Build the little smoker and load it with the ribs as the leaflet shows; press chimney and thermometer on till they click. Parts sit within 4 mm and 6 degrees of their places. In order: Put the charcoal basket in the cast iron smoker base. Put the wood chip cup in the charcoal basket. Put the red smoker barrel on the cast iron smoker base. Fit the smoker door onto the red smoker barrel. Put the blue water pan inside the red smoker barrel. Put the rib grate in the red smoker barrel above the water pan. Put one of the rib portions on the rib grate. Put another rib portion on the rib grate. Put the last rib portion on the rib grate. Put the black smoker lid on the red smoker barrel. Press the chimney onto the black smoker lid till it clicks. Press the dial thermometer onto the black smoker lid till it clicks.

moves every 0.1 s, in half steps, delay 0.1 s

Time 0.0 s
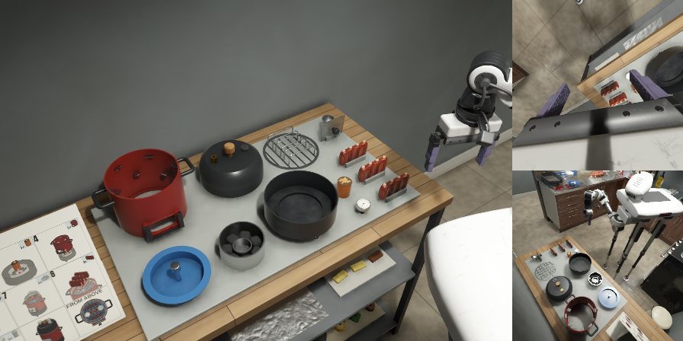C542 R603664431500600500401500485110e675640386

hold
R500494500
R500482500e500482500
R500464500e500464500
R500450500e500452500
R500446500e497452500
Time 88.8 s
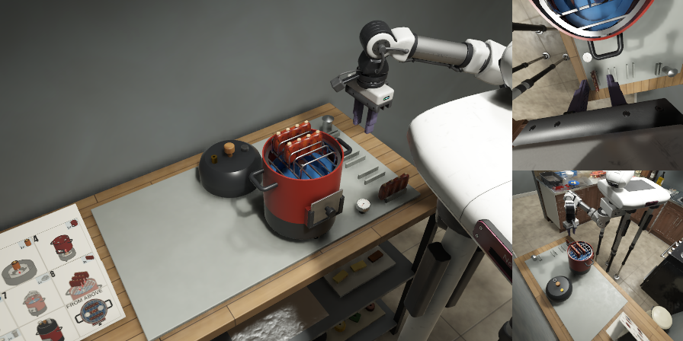C542 R562667470499600500449500586036e650632464

R580584518e574538444
R575588515
R568592513
R563594512
R555598509
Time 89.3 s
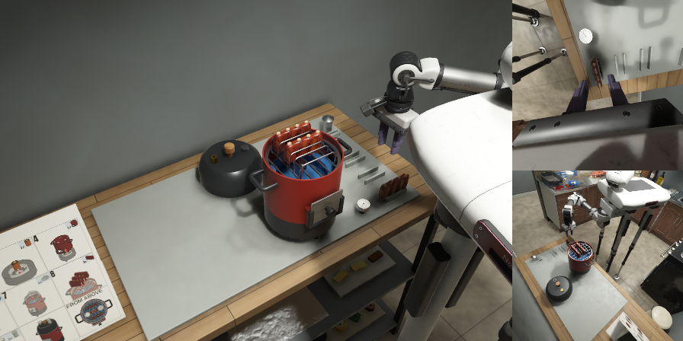C542 R583691475500600499449500586036e671647448

R547598506
R531582504
R516562502
R506534500
hold
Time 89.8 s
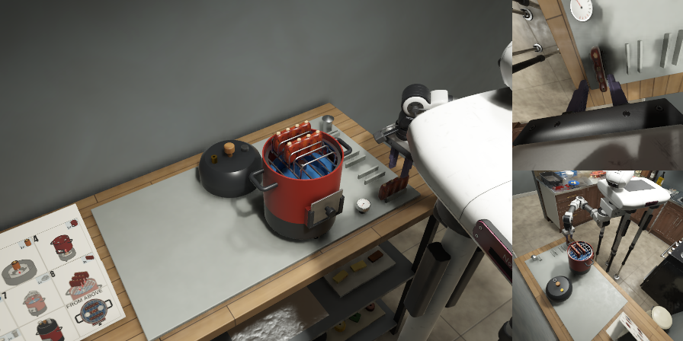C542 R592710476500600499449500586036e676657443

hold
hold
hold
R497508503
R496518507501502501497
R496526507
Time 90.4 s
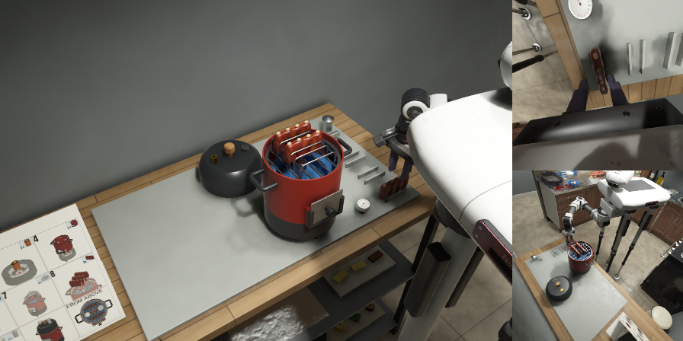C542 R592713477500600500449500586036e676659443

R497528506
R497530503500502500500
R499530501500502500497
R500520500
R500508500500500500497
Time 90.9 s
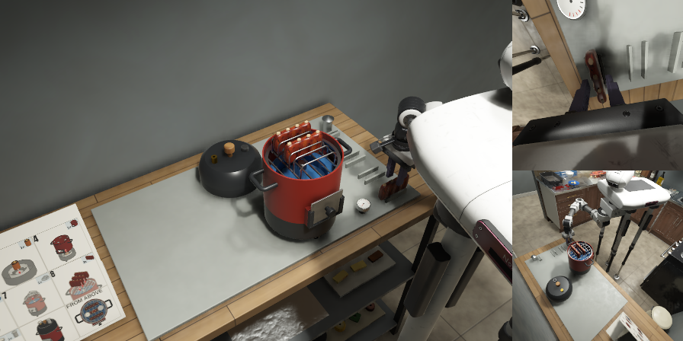C542 R591720478499600500450500587030e676662443

hold
R500500500500500500497
hold
R500502500500500500497
hold
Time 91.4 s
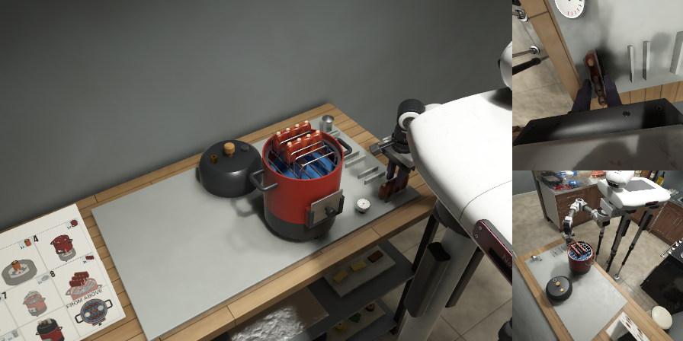C542 R591721478499600500450500587024e676662443

R500502500500500500497
hold
hold
hold
R500480500
R500458500
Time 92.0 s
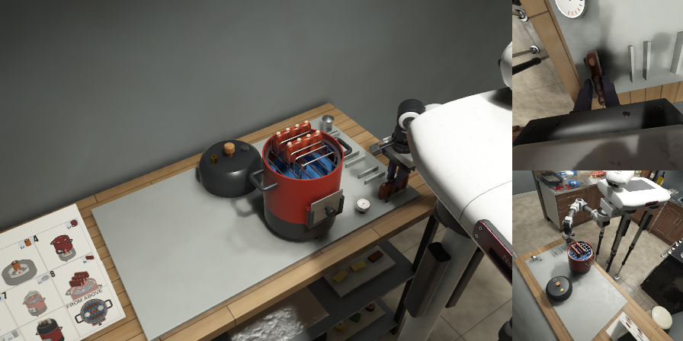C542 R591720477499600500450500587020e676662443

R500434497
R499420493
R498404483
R495394474500498500500
R491390467
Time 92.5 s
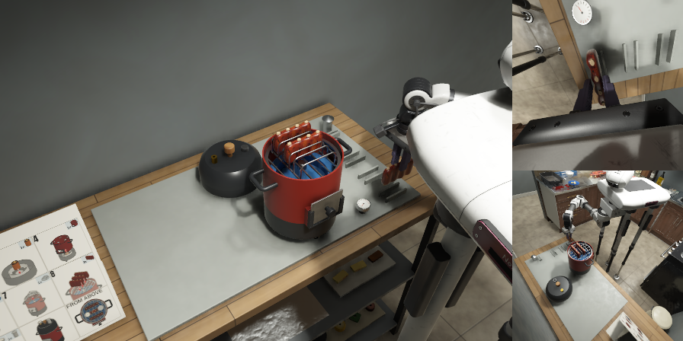C542 R591698474499600500450500587020e676651442

R486392464
R479396460e483412488
R472398458e478406488
R462402456500498500500e470416498
R453406456e461444520
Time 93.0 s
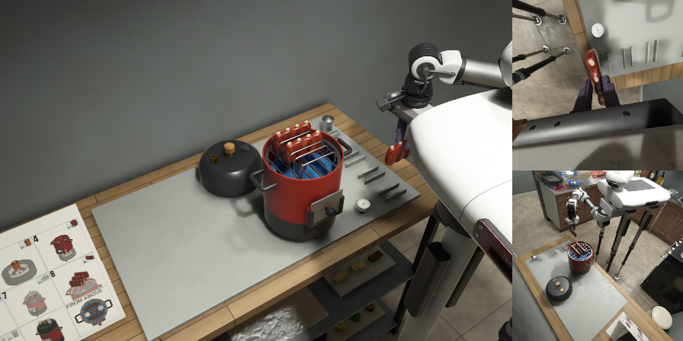C542 R586674465499600500449499586020e673635440

R445412456e452448531
R436416458e443440529
R426424460500498500500e433432530
R418432459e419444543
R408444463e405466568
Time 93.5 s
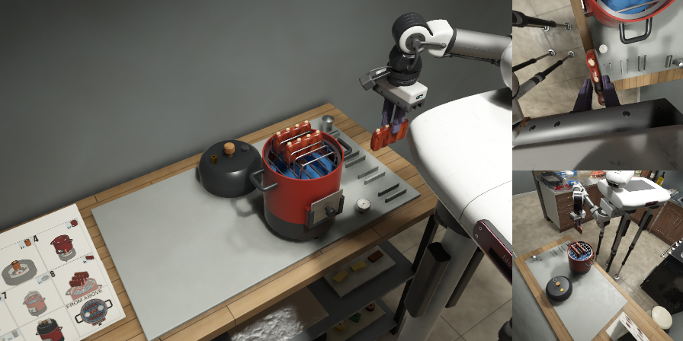C542 R568651453500600500448499585020e656616449

R402454469e389484580
R395466473e379490578
R392476475500498500500e369502574
R390488480e371502558
R394500484e380506544
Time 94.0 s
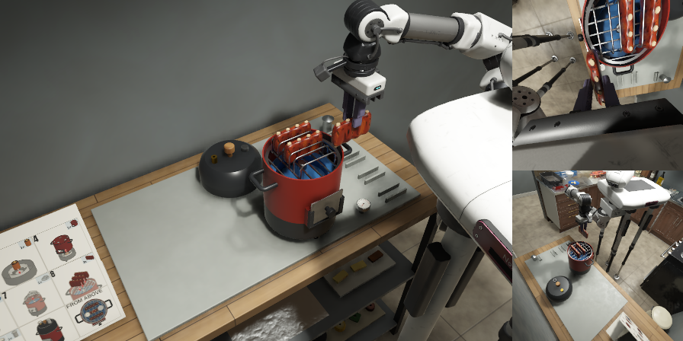C542 R542643446500600500447500585020e625614467

R414512490e403512534
R437520494e433514525
R466530499
R489534500
R500524500
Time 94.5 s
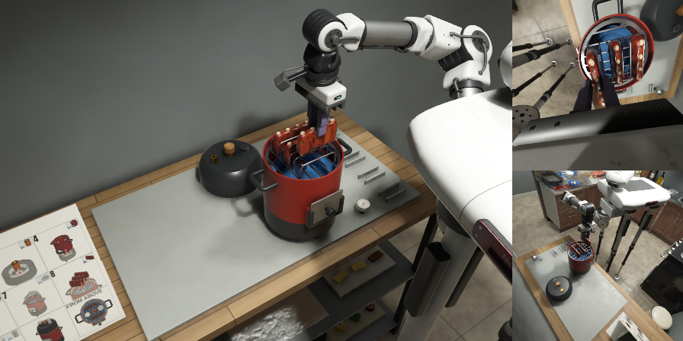C542 R528648444500600500447500585020e610616472

hold
hold
hold
R500504500499502501500
R500512500497504500500
R500522500
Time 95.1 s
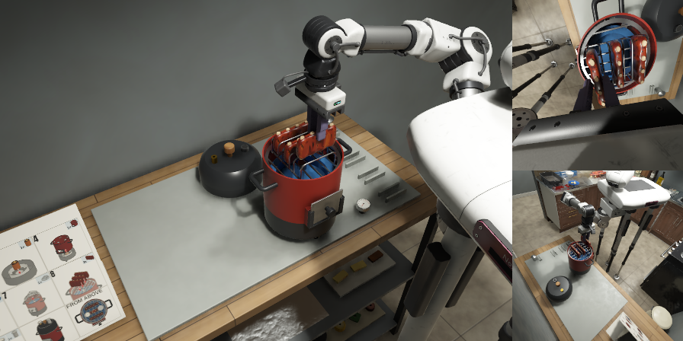C542 R528651444499600500448500585020e611618473

R501528499500502500500
R501534499
R500538500
R500538500
R500536500
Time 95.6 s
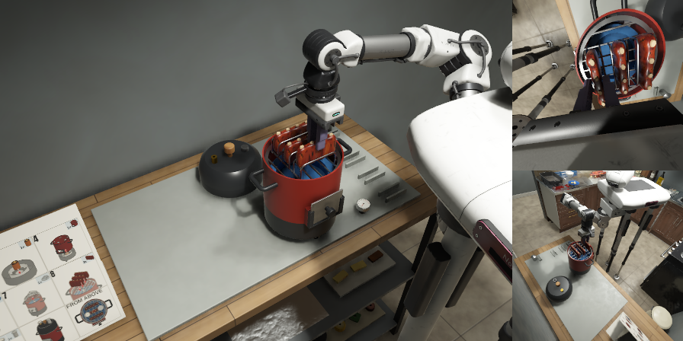C542 R528659444499600499449500586020e612621475

R500522500
hold
hold
R500502500500500500513
hold
hold
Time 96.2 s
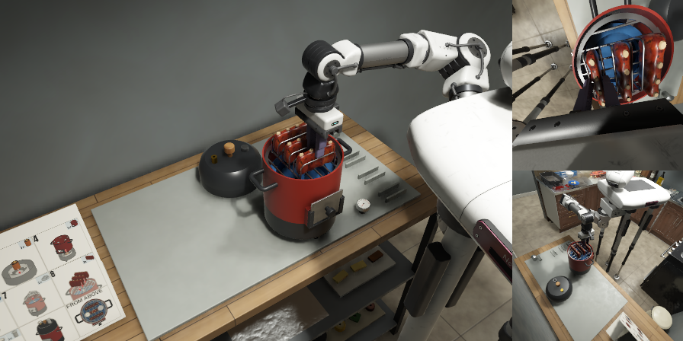C542 R528663444499600499449500586020e612622475

hold
hold
hold
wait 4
R500496500
R500478500
